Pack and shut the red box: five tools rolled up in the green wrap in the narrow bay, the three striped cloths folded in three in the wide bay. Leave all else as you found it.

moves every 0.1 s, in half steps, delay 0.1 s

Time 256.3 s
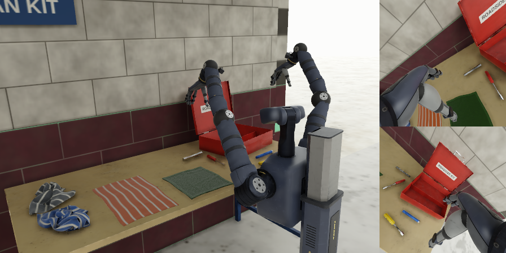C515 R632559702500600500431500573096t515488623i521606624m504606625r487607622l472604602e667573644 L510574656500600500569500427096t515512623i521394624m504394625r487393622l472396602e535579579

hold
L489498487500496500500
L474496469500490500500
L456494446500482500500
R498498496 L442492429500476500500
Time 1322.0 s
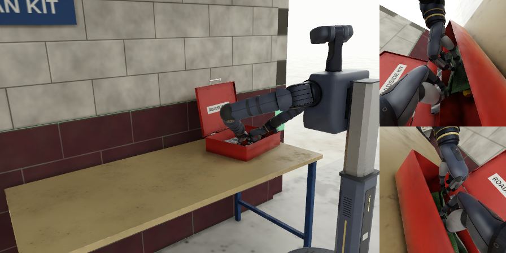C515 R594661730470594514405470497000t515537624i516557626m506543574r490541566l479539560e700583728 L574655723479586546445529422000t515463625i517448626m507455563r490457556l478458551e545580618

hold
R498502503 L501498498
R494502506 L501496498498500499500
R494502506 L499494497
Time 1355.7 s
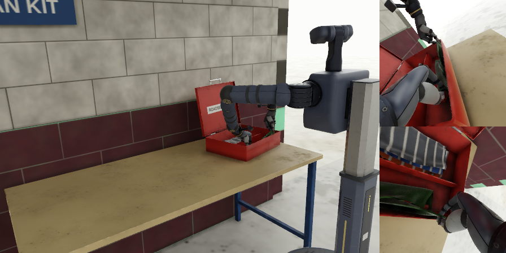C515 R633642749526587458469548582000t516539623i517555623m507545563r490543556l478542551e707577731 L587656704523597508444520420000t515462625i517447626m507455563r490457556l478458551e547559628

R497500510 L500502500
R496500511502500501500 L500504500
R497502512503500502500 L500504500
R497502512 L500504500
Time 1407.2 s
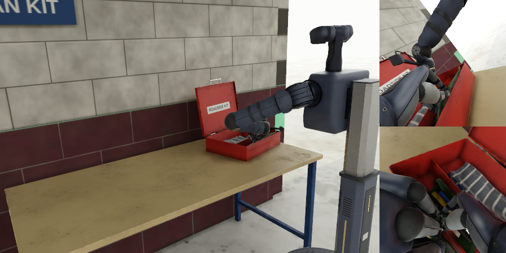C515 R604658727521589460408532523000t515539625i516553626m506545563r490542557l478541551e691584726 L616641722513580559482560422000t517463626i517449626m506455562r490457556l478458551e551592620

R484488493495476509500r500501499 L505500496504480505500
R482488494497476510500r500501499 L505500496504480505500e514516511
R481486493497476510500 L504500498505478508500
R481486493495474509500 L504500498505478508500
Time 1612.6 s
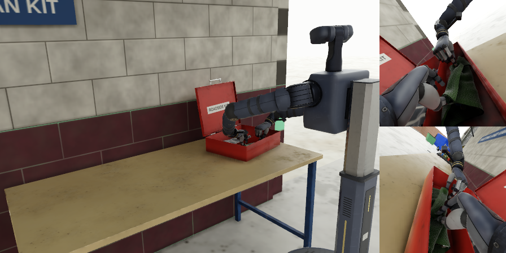C515 R612658741477595480418470451000t514541625i522555626m507545563r490543556l478542551e702599721 L584657727531591529450541424015t515474624i515432625m506456571r490459563l479461559e553581630

Lm500500502r500500502
Lt500499500m500500502r500500502
Lr500501501
Lr500501501
hold
L498498499
L496496495
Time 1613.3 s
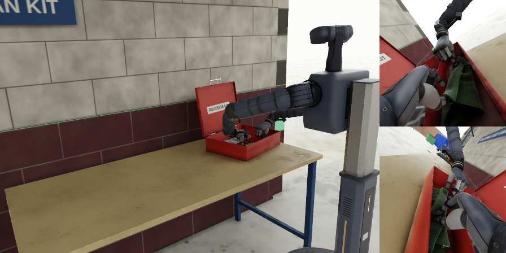C515 R612658741477595480418470451000t514541625i522555626m507545563r490543556l478542551e702599721 L584657727531591529450541424014t515473624i515432625m506456574r490460566l479461559e553581630

L492494490499498502500
L488494488501498503500
L489492487t500498500i500501500
L489492487502500501500t501492498i501507498m500500499r500500499l500500499
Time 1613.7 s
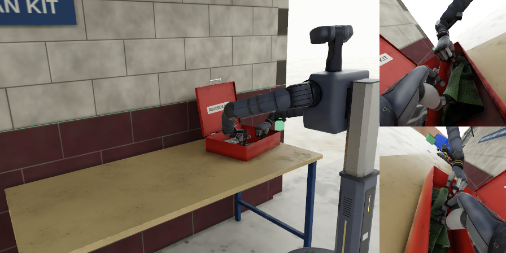C515 R612658741477595480418470451000t514541625i522555626m507545563r490543556l478542551e702599721 L582656726529591529450541423014t515473624i515432625m506456574r490460566l479461559e551580629

L489492487501492505500t500498500i500502500m500500501r499500500l500500501
L491494488505480512500t500493498i501507498m500500499r500500498l500500499
L490494485505474515500t500502501i500498501m500500501r500500501l500500501
R501500498 L490494485507472516500t500495499i500504499m500500499r500500499l500500499
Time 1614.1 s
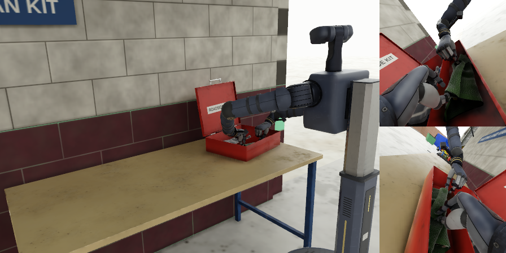C515 R612658741477595480418470451000t514541625i522555626m507545563r490543556l478542551e702599721 L580655723523592533454540421007t515468623i516437624m506457574r490460565l479461559e547578623

L492494486507470516500t500503501i499497501m500500501r500500501l500500501
L494498487504470516500t500496499i500503499m500500499r500500499l500500499
L494498490504470516500t500502501i500498501m500500501r500500501l500500501
L495502492502470515500t500504501
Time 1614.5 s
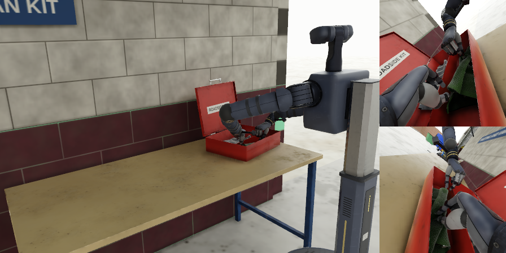C515 R612658741477595480418470451000t514541625i522555626m507545563r490543556l478542551e703599721 L577653720504592540468539414005t515467623i515437624m506457574r490460565l478461559e544580615

L492506493502470515500i499498501
L494506494502470515500
L495506492501472514500
L497504493501474514500
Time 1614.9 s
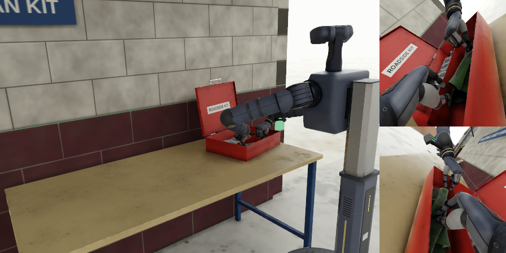C515 R612658741477595480418470451000t514541625i522555626m507545563r490543556l478542551e703599721 L575654719484590540483538409009t515471624i515435625m506457574r490460566l478461560e545586612

L496504495500480512500
L498504496500486507500
L498502499501490505500
L500500500501496503500
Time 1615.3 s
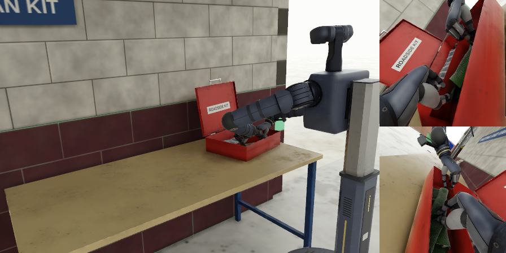C515 R612658741477595480418470451000t514541625i522555626m507545563r490543556l478542551e703599721 L574655717471588537494537407010t515471624i515435625m506457574r490460566l478461560e547590613

hold
hold
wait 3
L497502501
hold
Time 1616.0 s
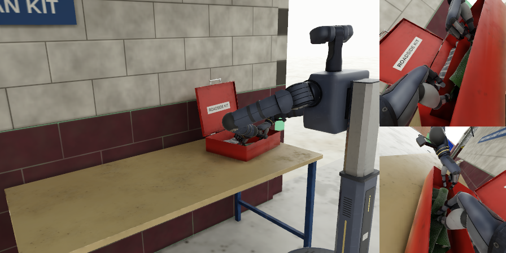C515 R612658741477595480418470451000t514541625i522555626m507545563r490543556l478542551e703599721 L574655717469588537496537407010t515471624i515435625m506457574r490460566l478461560e548590613

L500500500
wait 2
L500500500
L500504500
L500506500
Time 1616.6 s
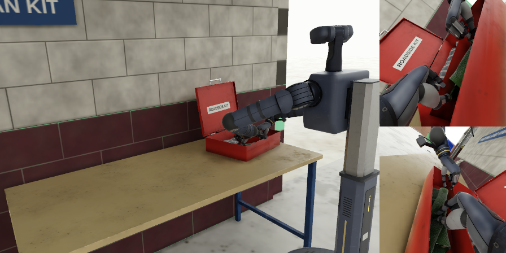C515 R612658741477595480418470451000t514541625i522555626m507545563r490543556l478542551e703599721 L573655717469588537496537407010t515471624i515435625m506457574r490460566l478461560e548590613

L500508500
L499510497
L499512497
L498512499
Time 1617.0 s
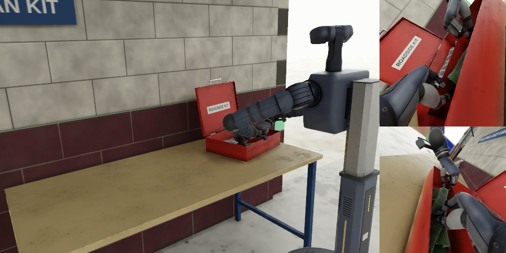C515 R612658741477595480418470451000t514541625i522555626m507545563r490543556l478542551e703599721 L573657717469588537496537407010t515471624i515435625m506457574r490460566l478461560e548592613

L500512500
L500512500
L500510500
L500510500
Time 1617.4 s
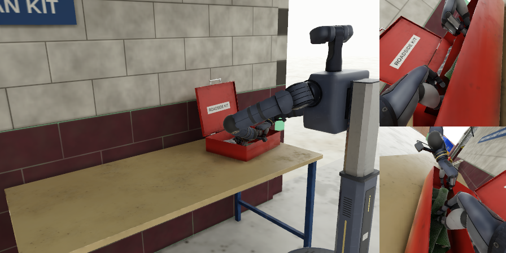C515 R612658741477595480418470451000t514541625i522555626m507545563r490543556l478542551e703599721 L573660717469588537496537407010t515471624i515435625m506457574r490460566l478461560e549593613

L500512500
L498510503
L497504505
L497502505
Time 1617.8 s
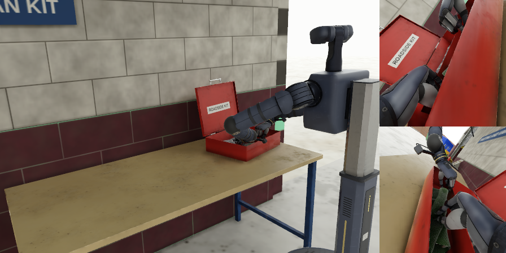C515 R612658741477595480418470451000t514541625i522555626m507545563r490543556l478542551e703599721 L573662718469588537496537407010t515471624i515435625m506457574r490460566l478461560e550595613

L495500504
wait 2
L500500500
hold
Lt500496500i501503500
Lt500495500i501505500
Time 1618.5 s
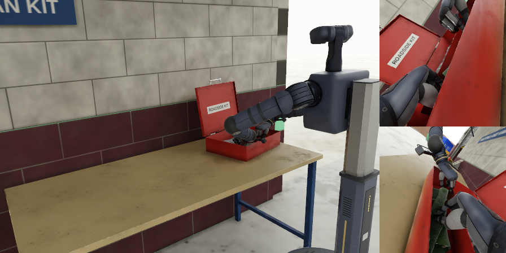C515 R612658741477595480418470451000t514541625i522555626m507545563r490543556l478542551e703599721 L572662718469588537496537407010t515471624i515436625m506457574r490460566l478461560e550595614

Lt500495500
Lt500495500i500505500
Lt500496500i500505500
Lt499495500i500505500
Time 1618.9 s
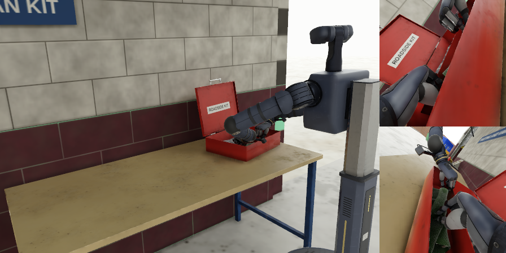C515 R612658741477595480418470451000t514541625i522555626m507545563r490543556l478542551e703599721 L572662718469588537496537407000t515464625i516442626m506457574r490460566l478461560e550595614

Lt500495500i501505500
Lt500495500i501505500
Lt500494500i501506499
Lt500492499i501508498
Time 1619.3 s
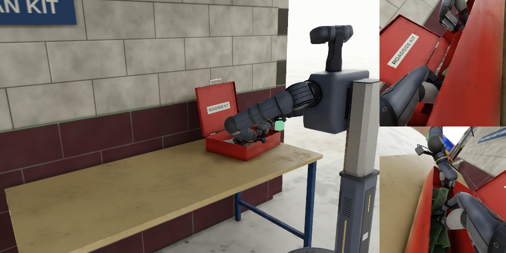C515 R612658741477595480418470451000t514541625i522555626m507545563r490543556l478542551e703599721 L572662718469588537496537407000t515461625i516445627m506457574r490460566l478461560e550595614

Li501505499
Lt501490496i502511496m500500499r500500499l501500499
Lt502482493i503519493m500500497r500500497l501500497
Lt502475489i504524489
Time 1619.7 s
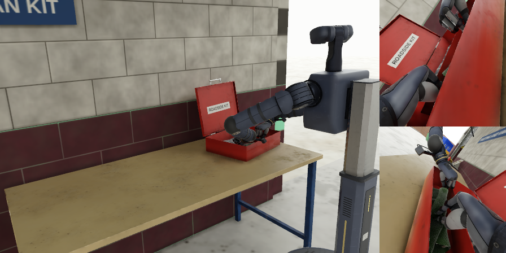C515 R612658741477595480418470451000t514541625i522555626m507545563r490543556l478542551e703599721 L572662718469588537496537407000t515461626i517447626m506457574r490460566l479461559e550595614

Lm500500497r500500497l501500497
Lm500500497r500500497
Li504523490m500500497r500500497l500500498
Lt502476490m500500497r500500497l500500498
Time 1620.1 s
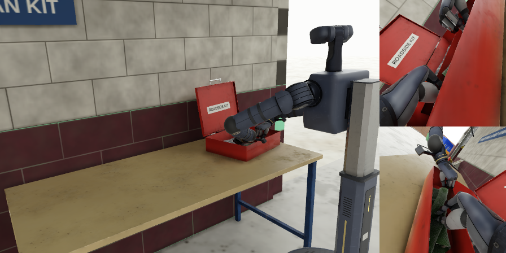C515 R612658741477595480418470451000t514541625i522555626m507545563r490543556l478542551e703599721 L572662718469588537496537407000t515460625i516447626m506456569r490460562l479461556e550595614

Lm500500497r500500497l500500498
Lm500500497r500499497l500499498
Lm500500497l500499498
Lm500500497l500499498
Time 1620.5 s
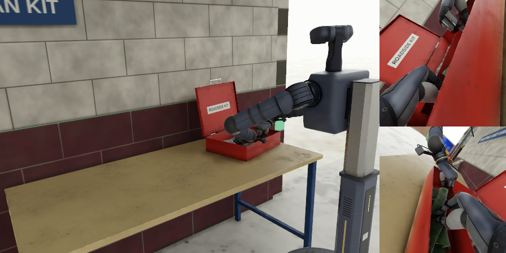C515 R612658741477595480418470451000t514541625i522555626m507545563r490543556l478542551e703599721 L572662718469588537496537407000t515460625i517447626m506456566r490460558l479460553e550595614

Lm500499498r500499499
Ll500499499
L501498498498502499500m500499499r499499499
L502494497497504498500r499499499
L503492495497506498500r500499499
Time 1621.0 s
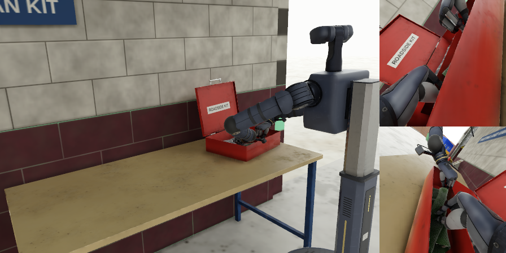C515 R612658741477595480418470451000t514541625i522555626m507545563r490543556l478542551e703599721 L572662718470588537495537407000t515460625i517447626m506455563r490459557l478459551e550594613

L506492494495506497500r500498499
L508490495493508496500
L505490496494508494500
L504492493494508494500
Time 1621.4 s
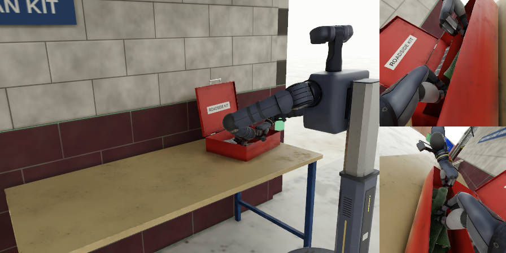C515 R612658741477595480418470451000t514541625i522555626m507545563r490543556l478542551e703599721 L573660717473590535492534406000t515460625i517447626m506455562r490457556l478459551e548591613

L505494491494508494500
L507496492492510493500
L507496492491510492500
L507496492491510492500
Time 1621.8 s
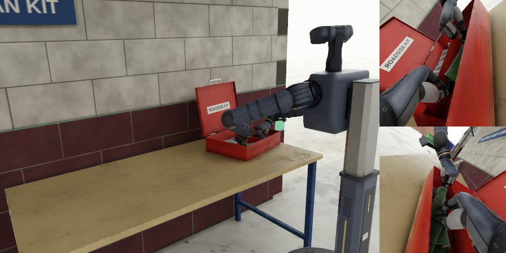C515 R612658741477595480418470451000t514541625i522555626m507545563r490543556l478542551e703599721 L575659715480593532487530405000t515460625i517447626m506455562r490457556l478459551e546586613

L507498492491512492500
L505498491491512492500
L505496491491510492500
L507498492491510492500
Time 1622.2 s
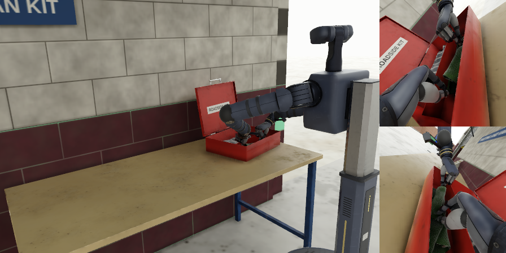C515 R612658741477595480418470451000t514541625i522555626m507545563r490543556l478542551e703599721 L576659713488596527480524405000t515460625i517447626m506455562r490457556l478459551e544580615

L507498492491510492500
L507498492491510492500
L507500492491510492500
L507502492491510492500
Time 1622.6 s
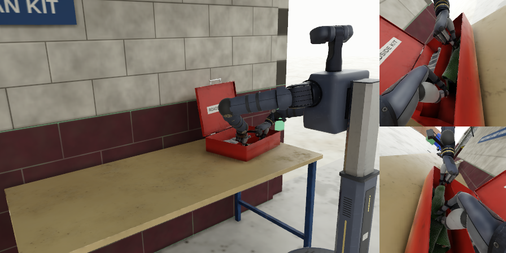C515 R612658741477595480418470451000t514541625i522555626m507545563r490543556l478542551e703599721 L578658711495598521475519405000t515460625i517447626m506455562r490457556l478459551e544572618

L507500492491512492500
L509500493491512492500
L509500493491510492500
L507502492492508493500
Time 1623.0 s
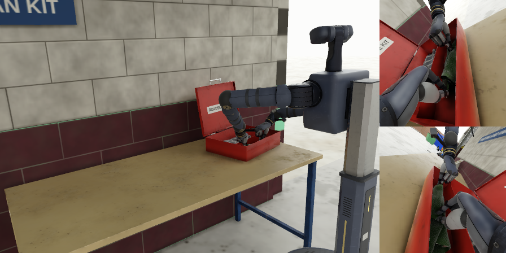C515 R612658741477595480418470451000t514541625i522555626m507545563r490543556l478542551e703599721 L580659710502599514468514407000t515460625i517447626m506455562r490457556l478459551e545563624

L504500493492508493500
L503500495493508496500
L501500498497504498500
L502500497498502499500
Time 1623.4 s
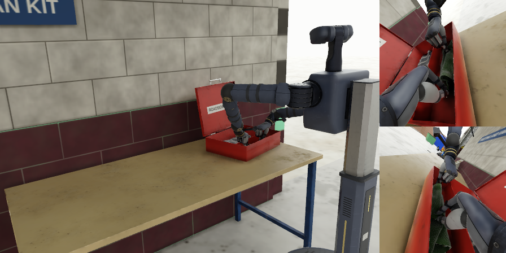C515 R612658741477595480418470451000t514541625i522555626m507545563r490543556l478542551e703599721 L581659708507599509462511408000t515460625i517447626m506455562r490457556l478459551e549556631

hold
hold
hold
hold
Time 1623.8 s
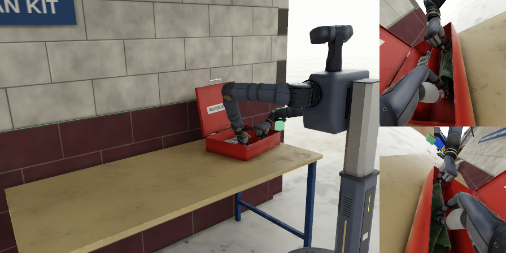C515 R612658741477595480418470451000t514541625i522555626m507545563r490543556l478542551e703599721 L581659708508599508462510408000t515460625i517447626m506455562r490457556l478459551e549556631

hold
hold
L501502498
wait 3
L503500499498500499500
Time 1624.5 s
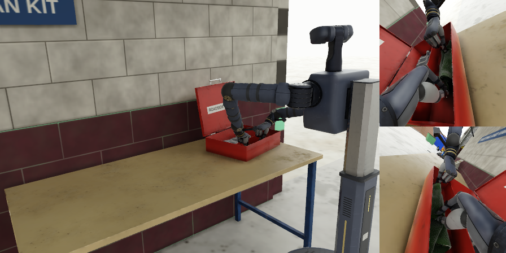C515 R612658741477595480418470451000t514541625i522555626m507545563r490543556l478542551e703599721 L582659708508599508462510408000t515460625i517447626m506455562r490457556l478459551e549556631

L504500498498502496500
L505500499
L505502499499504497500
L507502497497504498500
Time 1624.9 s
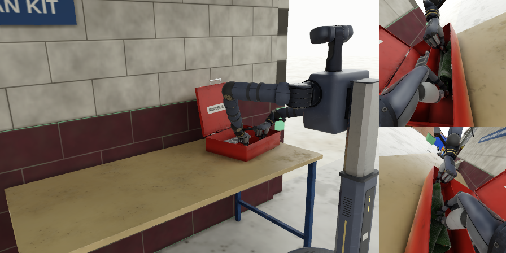C515 R612658741477595480418470451000t515541625i522555626m507545563r490543556l478542551e703599721 L582659707510599507461510409000t515460625i517447626m506455562r490457556l478459551e550555632

L507502497497504498500
L505502499498502496500
L504502498498502496500
L504502498498504496500
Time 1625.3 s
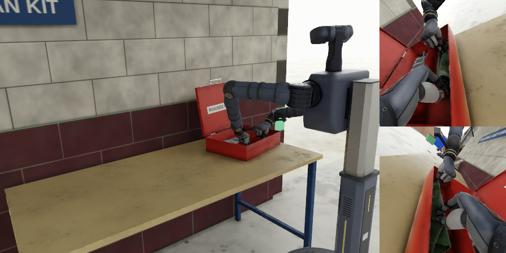C515 R612658741477595480418470451000t515541625i522555626m507545563r490543556l478542551e703599721 L584660707512599504459509409000t515460625i517447626m506455562r490457556l478459551e551554635

L505502499
L504502498498502499500
L504500498
hold
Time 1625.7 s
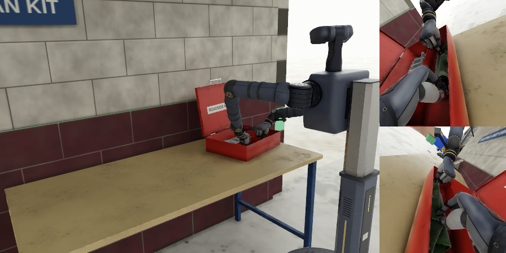C515 R612658741477595480418470451000t515541625i522555626m507545563r490543556l478542551e703599721 L585660707514599503457508410000t515460625i517447626m506455562r490457556l478459551e553553636

hold
hold
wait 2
R498496499
R498492499
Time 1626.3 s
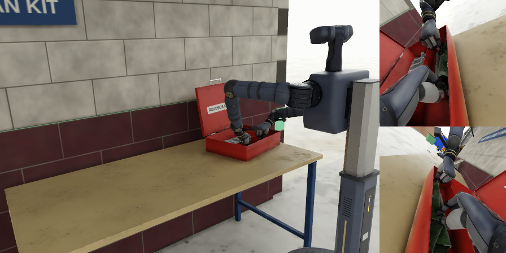C515 R612658741477595480418470451000t514541625i522555626m507545563r490543556l478542551e703599721 L585660706514599503457508410000t515460625i517447626m506455562r490457556l478459551e553553637

R498492499
R500496500
hold
hold
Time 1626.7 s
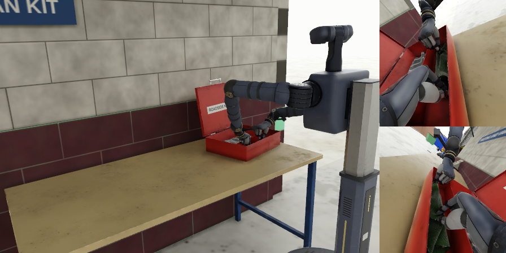C515 R612656741477595480418470451000t514541625i522555626m507545563r490543556l478542551e703599722 L585660706514599503457508410000t515460625i517447626m506455562r490457556l478459551e553553637

hold
Rt502511495i497487494m500500502r500499502l500499501
Rt501496499i495500498m500499507r500498506l501499503
Rt501487500i495510499m500500508r500497506l501497506
Rt503486500i496513500m500500506r500499507l501498507
Rt502488500i496513500m500500505
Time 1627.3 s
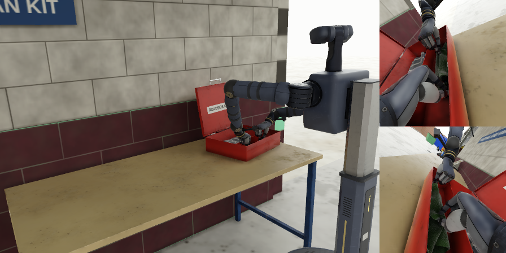C515 R612656741477595480418470451000t514536624i517558625m507544569r490540561l479540554e703599722 L585660706514599503457508410000t515460625i517447626m506455562r490457556l478459551e553553637

Rt500495500i498505500r500501503l500500502
Rt500499500i499500500l500500501
Ri501498500r500500501
hold
Ri500499500
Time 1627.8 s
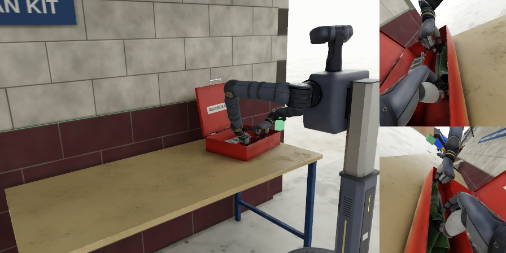C515 R612656741477595480418470451015t515526624i515568625m507544574r490540566l479539559e703599722 L585660706514599503457508410000t515460625i517447626m506455562r490457556l478459551e553553637

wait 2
R500496500
R500490500
R500484500
R501482498
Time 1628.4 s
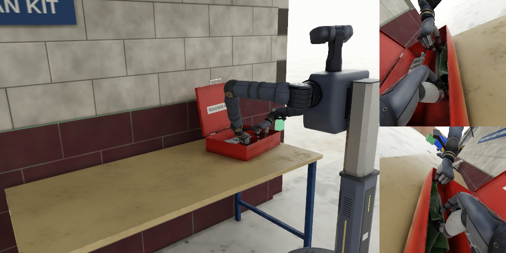C515 R612655741477595480418470451014t515526624i515567625m507544574r490540566l479539559e703599722 L585660707514599503457508410000t515460625i517447626m506455562r490457556l478459551e553553637

R501482498499498502500
R502484501495496501500
R502484501490494501500
R502484501489492503500
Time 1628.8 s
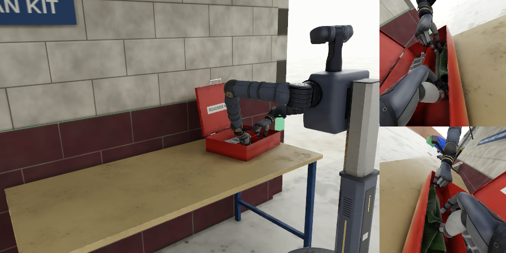C515 R612651741477595477419468450014t515526624i515567625m507544574r490540566l479539559e704597723 L585660706514599503457508410000t515460625i517447626m506455562r490457556l478459551e553553637

R503484499489492503500
R501486498490494501500
R503490499493496500500
R501492498496496500500
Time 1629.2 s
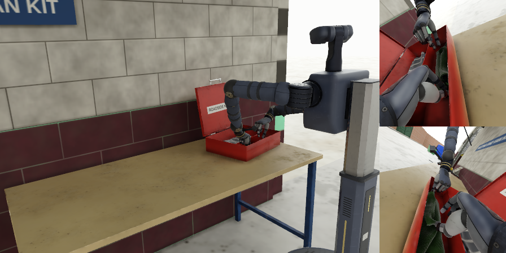C515 R612648741477592469422463449014t515526624i515567625m507544574r490540566l479539559e700596723 L585660706514599503457508410000t515460625i517447626m506455562r490457556l478459551e553553637

R500496500
hold
hold
hold
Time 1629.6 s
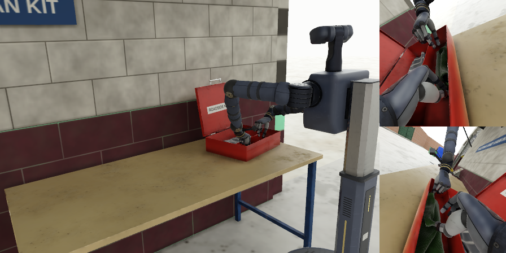C515 R613647741477592468423463448014t515526624i515567625m507544574r490540566l479539559e698596723 L585660706514599503457508410000t515460625i517447626m506455562r490457556l478459551e553553637

hold
hold
hold
hold
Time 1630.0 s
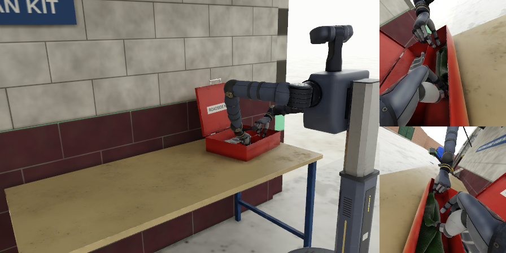C515 R613648741477592468423463448014t515526624i515567625m507544574r490540566l479539559e698596723 L585660706514599503457508410000t515460625i517447626m506455562r490457556l478459551e553553637

hold
hold
hold
hold
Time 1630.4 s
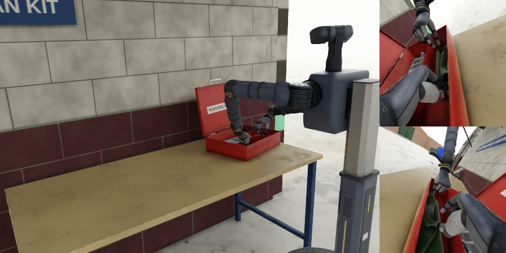C515 R613648741477592468423463448014t515526624i515567625m507544574r490540566l479539559e698596723 L585660706514599503457508410000t515460625i517447626m506455562r490457556l478459551e553553637

hold
R501500498
R504502498496498500500
R507504497494496499500
R508504495496496500500
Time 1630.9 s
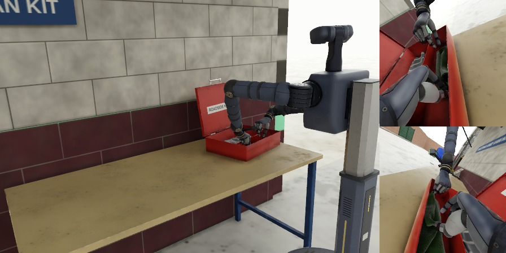C515 R613648740478591466423462448014t515526624i515567625m507544574r490540566l479539559e698596723 L585660706514599503457508410000t515460625i517447626m506455562r490457556l478459551e553553637

R508504495496496500500
R510504494494494499500
R510504494495494497500
R508506495495496497500
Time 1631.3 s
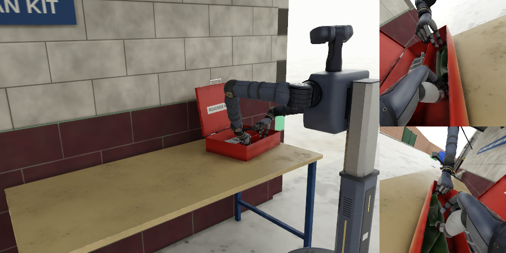C515 R615649739480590461425461447014t515526624i515567625m507544574r490540566l479539559e696596722 L585660706514599503457508410000t515460625i517447626m506455562r490457556l478459551e553553637

R507506497495496497500
R508504495494494499500
R509504496494494499500
R509504496494496499500
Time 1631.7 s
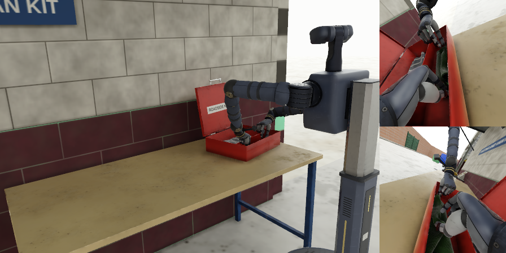C515 R617650738483588457426459446014t515526624i515567625m507544574r490540566l479539559e693596721 L585660706514599503457508410000t515460625i517447626m506455562r490457556l478459551e553553637

R508506495
R506508494
R508508495
R507508497
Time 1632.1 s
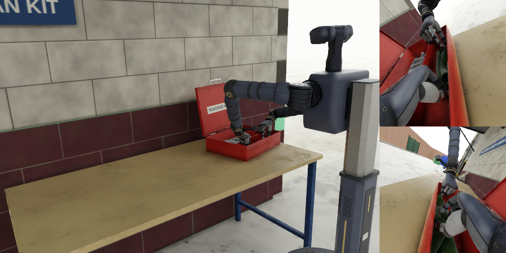C515 R619651737484588455427459446014t515526624i515567625m507544574r490540566l479539559e693597721 L585660706514599503457508410000t515460625i517447626m506455562r490457556l478459551e553553637

R507510497
R507510497
R504510498
R501510498
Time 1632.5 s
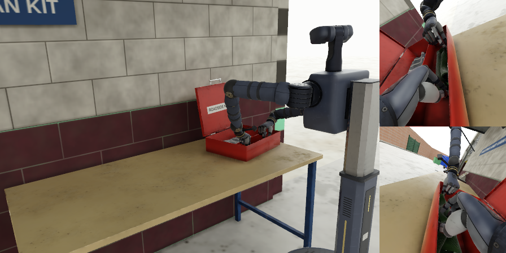C515 R620653736484588455427459446014t515526624i515567625m507544574r490540566l479539559e694598721 L585660706514599503457508410000t515460625i517447626m506455562r490457556l478459551e553553637

R500512496
R499510495
R496510495
R496508495
